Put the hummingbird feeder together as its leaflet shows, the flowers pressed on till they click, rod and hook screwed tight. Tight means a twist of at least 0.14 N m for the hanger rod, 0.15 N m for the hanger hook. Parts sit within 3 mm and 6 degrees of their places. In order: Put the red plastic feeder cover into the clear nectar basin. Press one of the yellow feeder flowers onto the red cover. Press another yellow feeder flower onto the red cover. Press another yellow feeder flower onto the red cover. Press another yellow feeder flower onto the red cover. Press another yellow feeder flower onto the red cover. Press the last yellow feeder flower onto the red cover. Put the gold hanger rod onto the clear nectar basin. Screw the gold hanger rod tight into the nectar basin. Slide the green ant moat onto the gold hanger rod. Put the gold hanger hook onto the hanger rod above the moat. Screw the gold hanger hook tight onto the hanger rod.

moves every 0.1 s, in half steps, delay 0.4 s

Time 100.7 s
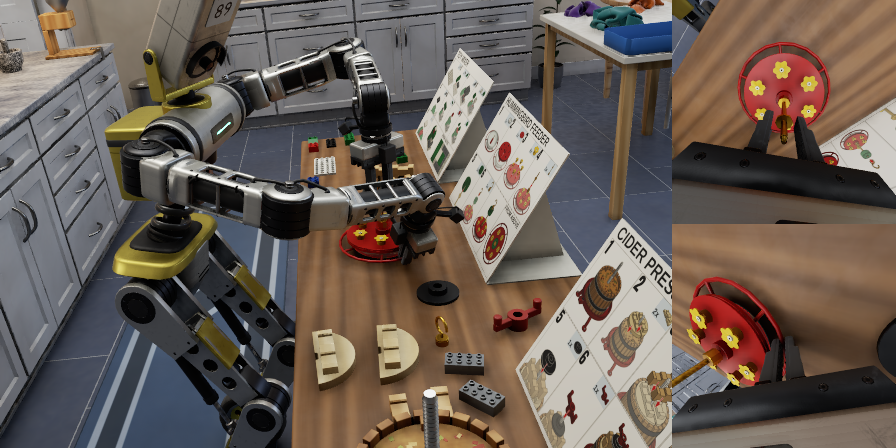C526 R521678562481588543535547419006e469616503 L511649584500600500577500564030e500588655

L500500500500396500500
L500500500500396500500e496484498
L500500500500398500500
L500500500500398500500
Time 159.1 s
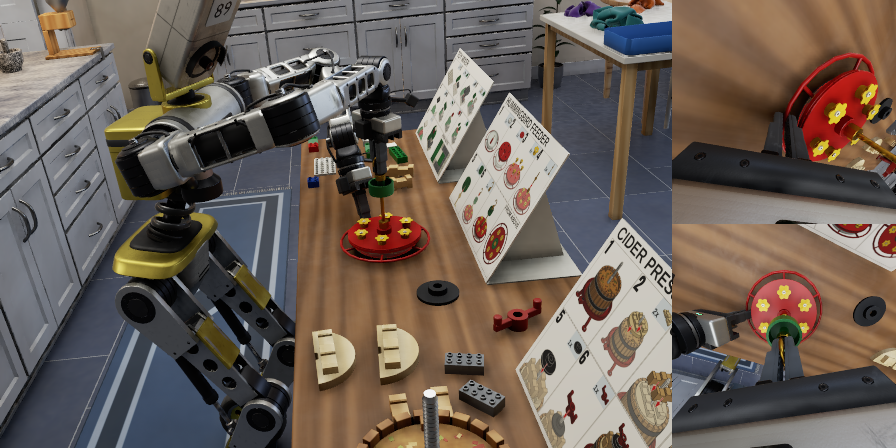C526 R512635584500600500549500413005e474581522 L502678606517588456533453418006e481601696

R502502500498604500500
R500502498500604500500
R500502498500604500500
R502502500500604500500
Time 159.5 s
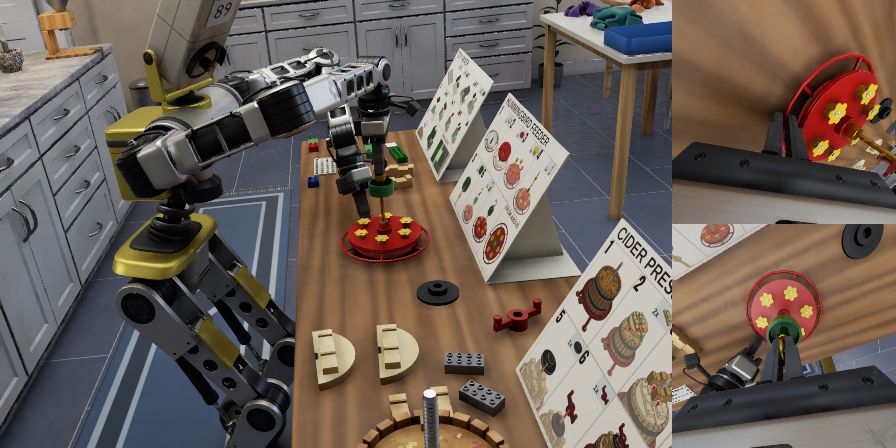C526 R512635584500600500484500401005e473578523 L502678606518588457533453418006e481602696

R502502500500598500500
R500502500500586500500
R500502498500562500500
R500502498500530500500
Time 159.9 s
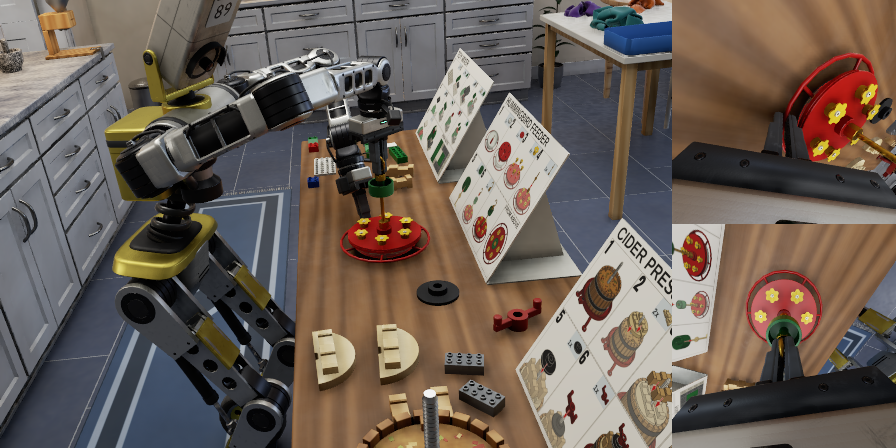C526 R512635584500600500415500448005e471574524 L502678606518588457533453418006e481602696

hold
hold
R502502500500498500540
R502502500500498500540
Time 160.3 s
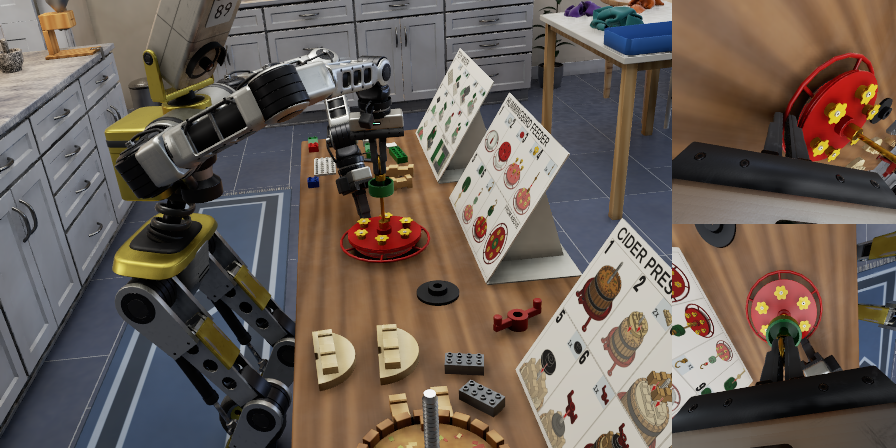C526 R512635584500600500400500507005e470571525 L502678606518588456533453418006e481602696

R500500500500500500521
hold
R500498500500494500500
R500498500500468500500
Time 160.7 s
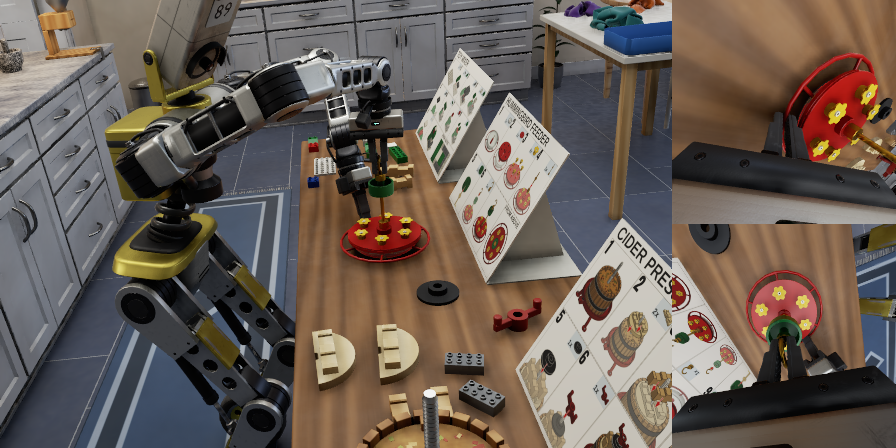C526 R512635583500600500401500510026e470571525 L502678606518588457533453418006e481602696

R500500500500440500500
R500500500500416500500
R498500502500402500500
R500500500500398500500
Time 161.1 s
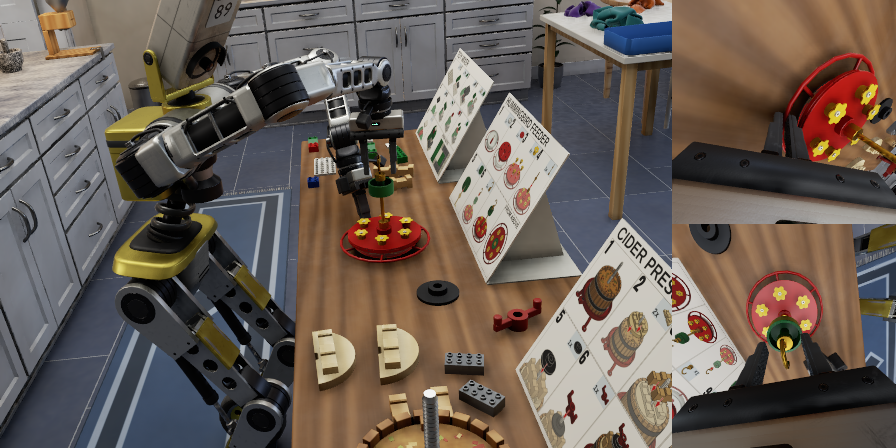C526 R512635583500600500400500509047e470571525 L502678606517588457533453418006e481602696

R500502500500396500500
R500500500500396500500
R500500500500396500500
R500500500500396500500
